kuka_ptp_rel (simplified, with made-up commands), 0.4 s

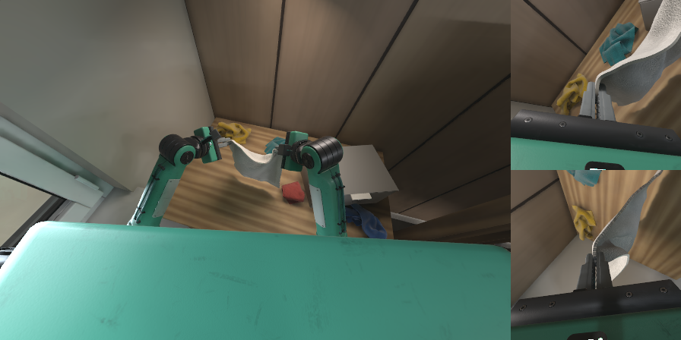R joints 11 2 -23 135 11 -98 119, 498 -57 1126, 60 39 -70, -78 11 -61, 4. L joints 9 22 -17 130 31 -73 -50, 542 132 1107, 67 -48 -56, -73 -28 -63, 3. Torso joints 815. Base. Head 3 58. Camera 123 5 1591, 53 3 -85, 5 -100 0

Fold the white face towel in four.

R: PTP_REL {A1 -0.03, A2 0.00, A3 -0.04, A4 0.06, A5 -0.04, A6 -0.02, A7 0.02}
R: GRIP(6.0)
L: PTP_REL {A1 11.15, A2 14.10, A3 -10.66, A4 0.58, A5 7.15, A6 -0.07, A7 3.07}
L: GRIP(5.4)
